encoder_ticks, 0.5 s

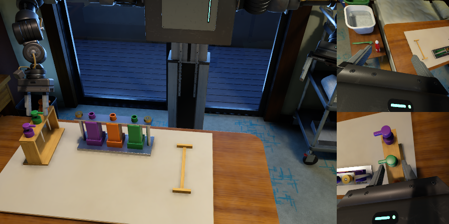R joints 107 81 -125 112 -41 -15 -73, 505 -509 162, 54 7 -84, 11 -99 -1, 48. L joints 58 93 -45 129 -50 -1 -75, 480 428 347, 69 -34 -64, -42 -91 3, 110. Torso joints 784. Base. Camera 1289 56 820, -79 -9 -61, -12 99 1
3266,2973,625,3317,1586,1875,1216,48,2713,3109,1532,3512,1483,2040,1196,110,784,0,0,2048

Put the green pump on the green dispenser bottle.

3239,2951,619,3296,1622,1872,1208,48,2713,3110,1532,3512,1483,2040,1196,110,784,0,0,2048
